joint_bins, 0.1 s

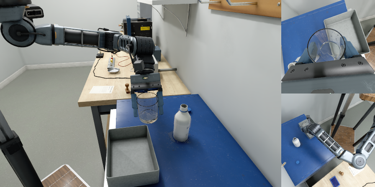R joints 22 77 83 101 -88 -60 -160, 402 -606 161, -45 -45 -77, -66 75 -6, 71. Torso joints 395. Camera 50 -873 484, 66 56 -50, 63 -77 -3

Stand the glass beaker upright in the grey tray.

130 119 130 129 130 136 129 160 129
